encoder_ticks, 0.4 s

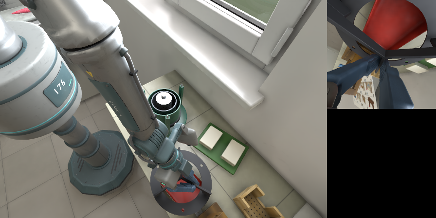R joints 23 67 99 1 -21 -1, 641 -266 940, 52 -23 -82, 40 91 0, 5. Torso joints 448. Camera 568 -368 1510, -6 55 -83, 100 9 -2
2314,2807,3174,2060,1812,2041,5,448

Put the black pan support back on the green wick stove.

2282,2653,3288,2160,1849,1991,0,448
